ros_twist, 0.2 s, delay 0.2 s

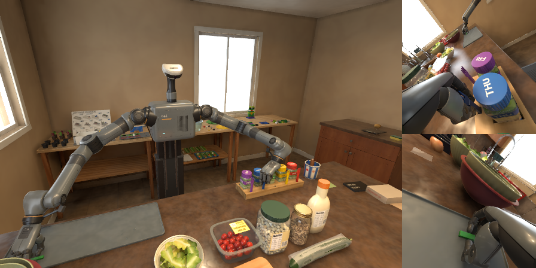R 550 -669 4, 1 1 -100, 95 -32 1, 7, tips 17 29 107, 25 61 109, 6 44 75, -13 40 66. L 521 417 83, -4 -2 -100, -29 96 -1, 1, tips 16 -33 124, 24 -57 125, 6 -44 63, -14 -43 56. Base. Camera 1289 -293 701, -88 35 -32, 37 93 1

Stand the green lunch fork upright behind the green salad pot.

right_twist: {linear: {x: 0.000, y: 0.000, z: 0.000}, angular: {x: 0.00, y: 0.00, z: 0.00}}
right_gripper: {position: 0.000}
right_thumb: {thumb_x: 0.000, thumb_y: 0.008, thumb_z: 0.000}
right_index: {index_x: -0.001, index_y: -0.016, index_z: 0.000}
right_middle: {middle_x: 0.000, middle_y: 0.000, middle_z: 0.000}
right_ring: {ring_x: 0.000, ring_y: 0.000, ring_z: 0.000}
left_twist: {linear: {x: 0.000, y: 0.000, z: 0.000}, angular: {x: 0.00, y: 0.00, z: 0.00}}
left_gripper: {position: 0.011}
left_thumb: {thumb_x: 0.005, thumb_y: 0.039, thumb_z: 0.000}
left_index: {index_x: 0.006, index_y: -0.045, index_z: 0.001}
left_middle: {middle_x: 0.000, middle_y: 0.005, middle_z: 0.020}
left_ring: {ring_x: -0.001, ring_y: 0.010, ring_z: 0.020}
cmd_vel: {linear: {x: 0.000, y: 0.000}, angular: {z: 0.00}}
